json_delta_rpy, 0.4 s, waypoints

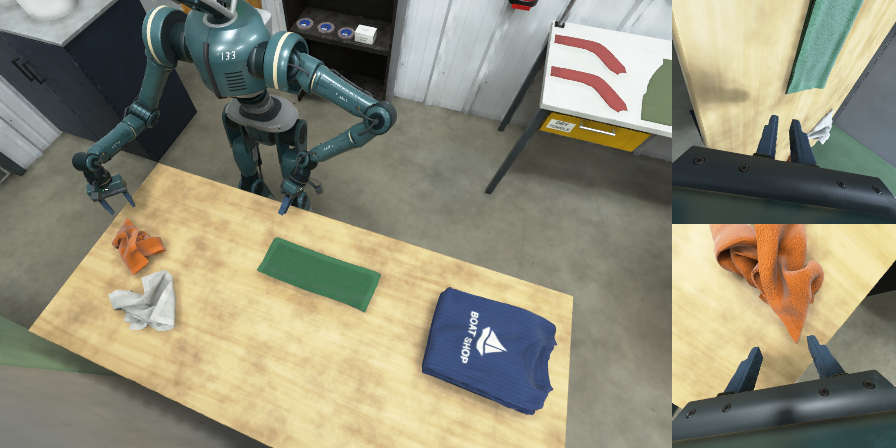R 536 -308 897, 21 11 -97, 76 -64 9, 63. L 339 260 883, 70 -24 -67, 69 2 72, 17. Base. Camera 835 686 1936, -43 -19 -88, -35 93 -3

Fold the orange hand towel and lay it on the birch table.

{"right": {"position": {"x": 38.3, "y": -13.0, "z": -44.5}, "rotation": {"roll": -0.2, "pitch": 5.5, "yaw": -8.9}, "grip": 0.60}, "left": {"position": {"x": 0.2, "y": 0.1, "z": 0.4}}, "base": {"forward": 0.0, "left": 0.1, "turn_left": 0.0}}
